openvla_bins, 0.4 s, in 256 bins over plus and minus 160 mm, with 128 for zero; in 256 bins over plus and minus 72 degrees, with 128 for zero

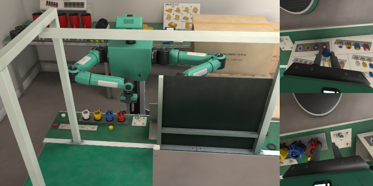R -75 114 1968, 1 83 56, 100 5 -8, 39. L 260 94 1914, -6 92 39, 94 18 -29, 28. Base. Camera 1293, -2 -83 -56

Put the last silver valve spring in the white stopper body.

174 135 134 128 128 128 90 128 128 128 128 128 128 1 128 128 128
